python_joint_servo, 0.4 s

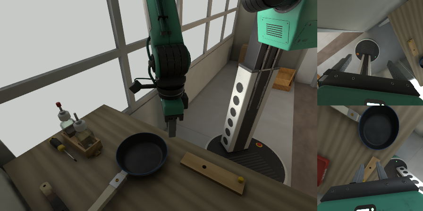R joints 12 116 -57 112 103 -43 96, 299 -640 210, -1 -1 -100, -100 9 1, 36. L joints 165 -1 -133 124 -14 45 -124, 347 -5 461, 0 0 -100, 0 -100 0, 110. Torso joints 774. Base. Camera 645 -724 542, -81 12 -57, 19 98 -6
right.servo_j([0.218, 2.020, -1.004, 1.960, 1.790, -0.746, 1.673])
right.gripper.move(0.036)
left.servo_j([2.880, -0.025, -2.322, 2.168, -0.248, 0.787, -2.160])
left.gripper.move(0.110)
torso.move(0.774)
base.move(0.000, 0.000, 0.000)

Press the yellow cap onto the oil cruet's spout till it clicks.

right.servo_j([0.103, 1.825, -0.778, 2.049, 1.496, -0.870, 2.050])
left.servo_j([2.880, -0.025, -2.321, 2.168, -0.247, 0.787, -2.159])
